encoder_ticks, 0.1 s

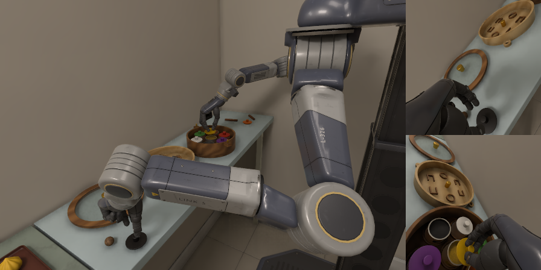R joints 42 73 -97 100 55 -52 28, 498 -67 86, 0 0 -100, 79 61 0, 5, tips 15 37 124, 24 57 125, 6 57 125, -10 43 56, -22 41 51. L joints 100 51 -74 85 76 -73 -48, 397 482 55, 0 0 -100, -93 37 0, 32, tips 15 -23 125, 23 -70 126, 7 -70 125, -10 -40 66, -21 -39 59. Torso joints 625. Base. Camera 30 731 448, 50 -78 -39, -85 -52 -5
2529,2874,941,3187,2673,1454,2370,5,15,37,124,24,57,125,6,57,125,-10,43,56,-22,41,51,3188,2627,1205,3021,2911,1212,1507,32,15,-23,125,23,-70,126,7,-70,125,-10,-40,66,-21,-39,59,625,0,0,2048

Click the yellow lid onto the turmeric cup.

2517,2861,921,3183,2643,1466,2396,0,18,57,116,21,45,121,5,48,120,-10,43,56,-21,40,51,3189,2627,1205,3021,2912,1212,1507,32,15,-23,125,23,-70,126,7,-71,125,-10,-40,66,-21,-39,59,625,0,0,2048
